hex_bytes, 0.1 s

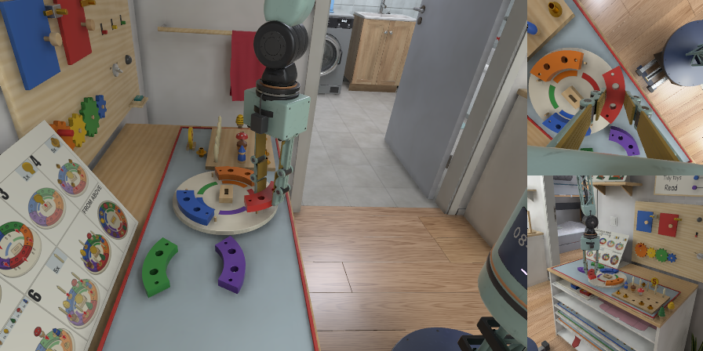R 42 466 691, 0 100 -1, 74 0 -67, 44. Base. Camera 557, 3 52 85, 100 -6 0

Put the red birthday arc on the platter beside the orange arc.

86C7B47FD80980963CCD2800800800
